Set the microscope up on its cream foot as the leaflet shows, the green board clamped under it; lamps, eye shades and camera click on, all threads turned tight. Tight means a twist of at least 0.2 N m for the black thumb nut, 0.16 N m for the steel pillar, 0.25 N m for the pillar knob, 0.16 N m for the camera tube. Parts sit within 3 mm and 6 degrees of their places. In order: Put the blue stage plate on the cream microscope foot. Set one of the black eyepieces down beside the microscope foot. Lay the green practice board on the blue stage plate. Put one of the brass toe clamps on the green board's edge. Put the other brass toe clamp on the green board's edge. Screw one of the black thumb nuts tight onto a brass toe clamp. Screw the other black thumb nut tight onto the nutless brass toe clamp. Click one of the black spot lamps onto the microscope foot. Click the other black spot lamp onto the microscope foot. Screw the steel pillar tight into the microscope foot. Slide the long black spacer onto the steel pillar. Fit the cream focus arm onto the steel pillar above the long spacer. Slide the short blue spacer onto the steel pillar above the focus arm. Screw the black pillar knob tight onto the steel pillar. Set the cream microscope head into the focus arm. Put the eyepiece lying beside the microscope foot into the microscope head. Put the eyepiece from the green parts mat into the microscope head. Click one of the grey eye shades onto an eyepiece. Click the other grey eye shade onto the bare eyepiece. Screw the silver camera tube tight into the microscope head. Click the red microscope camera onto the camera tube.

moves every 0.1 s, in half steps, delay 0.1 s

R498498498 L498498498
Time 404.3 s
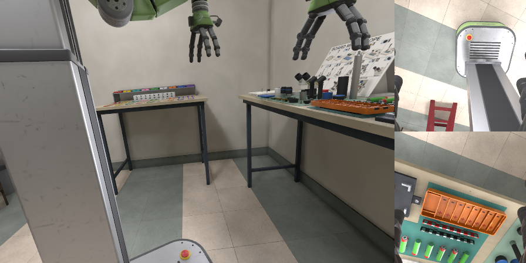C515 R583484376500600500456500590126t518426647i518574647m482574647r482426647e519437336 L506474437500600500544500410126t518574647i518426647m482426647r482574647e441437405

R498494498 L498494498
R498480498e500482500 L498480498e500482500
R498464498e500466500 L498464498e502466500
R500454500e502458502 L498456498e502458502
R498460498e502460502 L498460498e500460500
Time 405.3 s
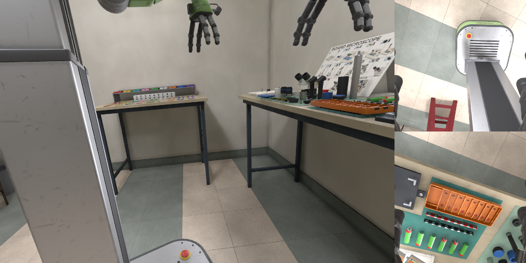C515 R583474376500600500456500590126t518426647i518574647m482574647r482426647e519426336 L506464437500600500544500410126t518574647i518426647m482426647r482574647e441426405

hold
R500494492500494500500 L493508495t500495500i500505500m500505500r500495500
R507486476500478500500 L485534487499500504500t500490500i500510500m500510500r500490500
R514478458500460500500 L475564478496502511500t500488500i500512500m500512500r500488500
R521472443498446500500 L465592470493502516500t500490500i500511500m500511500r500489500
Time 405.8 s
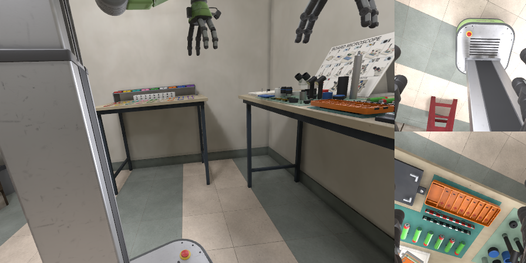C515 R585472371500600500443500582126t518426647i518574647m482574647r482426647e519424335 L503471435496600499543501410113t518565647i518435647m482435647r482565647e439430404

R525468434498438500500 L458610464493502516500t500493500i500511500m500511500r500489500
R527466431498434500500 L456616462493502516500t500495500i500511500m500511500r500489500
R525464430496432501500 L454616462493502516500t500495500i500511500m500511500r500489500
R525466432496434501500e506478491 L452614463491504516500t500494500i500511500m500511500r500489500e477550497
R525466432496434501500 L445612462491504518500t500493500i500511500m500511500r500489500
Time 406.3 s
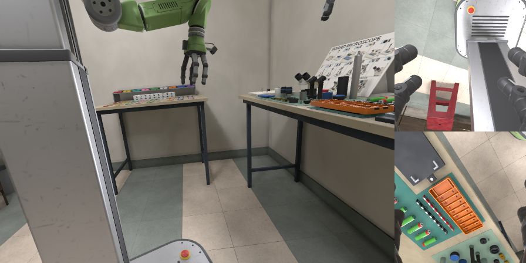C515 R592464355500600499409500541126t518426647i518574647m482574647r482426647e520417331 L493499426482598493541501409089t518555647i518450647m482450647r482550647e433440403

R527464431496434501500 L439608461491502518500t500492500i500511500m500511500r500489500
R525464432498434500500 L429600459491502518500t500491500i500512500m500512500r500488500
R525466432498432500500 L416590460492504520500t500491500i500505500m500505500r500495500
R525466432496432499500e525510485 L404580460492504520500t500491500i500505500m500505500r500495500e481504496
R525464432496434499500 L396570462492502520500t500491500i500503500m500503500r500497500
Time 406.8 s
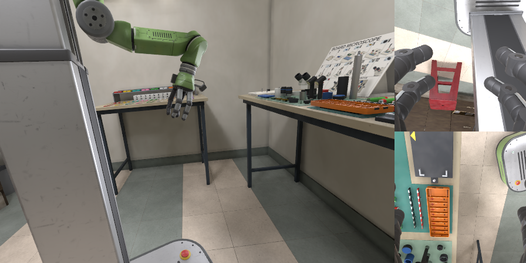C515 R599455337501600497402500480126t518426647i518574647m482574647r482426647e525414326 L473526415463592486538501408062t518542647i518464647m482464647r482536647e426448402

R522468438498438498500 L390562463492502520500t500498499i500506499m500506499r500494499
R518472449498448498500 L389558465490504520500t500489497i500520495m500520495r500480495
R511482465498464500500 L389558465490504520500t500496500i500501500m500501500r500499500
R505490483e505490495 L391556465492502520500i500495501m500495501r500504501e472510491
R499496496500496498500e506518499 L400552467491502518500i500490502m500490502r500510502e483506495
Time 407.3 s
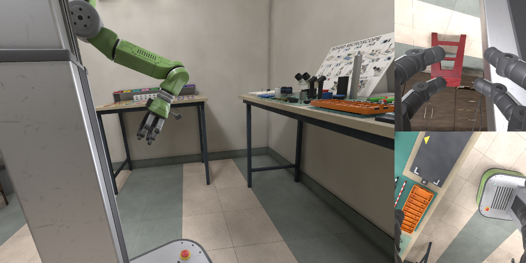C515 R604449323503600496421500439126t518426647i518574647m482574647r482426647e530411322 L444542405445581480535501406041t518531646i518475645m482475645r482525645e418448399

L420542475493502514500
L443528483496502509500
L474512491
L491502498
L498498500500500500500
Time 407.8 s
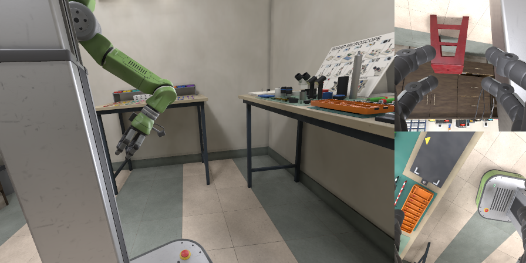C515 R604448323503600496421500439126t518426647i518574647m482574647r482426647e530413322 L428550400437574477534500406049t518533647i518467646m482467646r482533646e416449399

hold
hold
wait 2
R496496499
hold
hold
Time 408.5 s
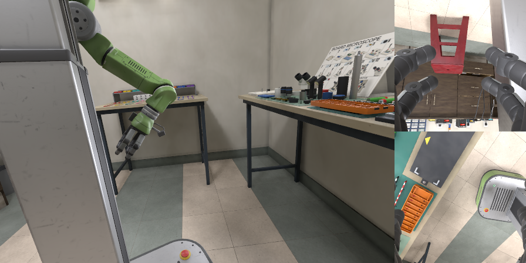C515 R604448323504600496421500439126t518426647i518574647m482574647r482426647e530413322 L428550401437574477534500406049t518533647i518467646m482467646r482533646e415449399

hold
B500501500
B502504498
B505508496
B508513494
B510519492
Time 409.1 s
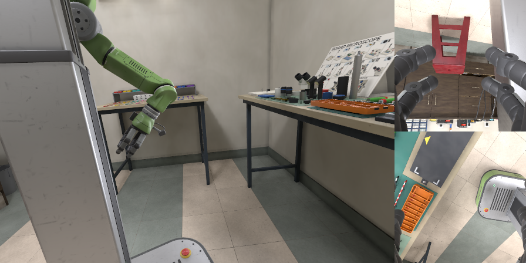C515 R604448324504600496421501439126t518426647i518574647m482574647r482426647e530413323 L428550403437574478533501406049t518533647i518467646m482467646r482533646e416449401

B513524490
B516528488
B519533486
R500500502 B521537484
B523541482
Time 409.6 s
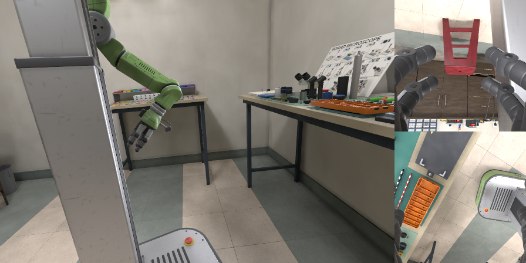C515 R603448334503600496418500443126t518426647i518574647m482574647r482426647e529413336 L432550421436574481529500404049t518533647i518467646m482467646r482533646e419449418

B525544480
B528548478
B530552477
B531555476
B533557475
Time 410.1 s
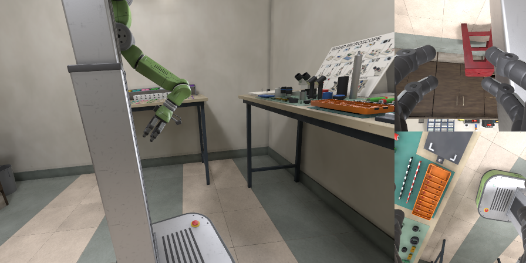C515 R604448352503600496414501449126t518426647i518574647m482574647r482426647e530413358 L440550452435574486521500402049t518533647i518467646m482467646r482533646e426449448

B535559474
B536561473
B536563472
B537564472
B538564472
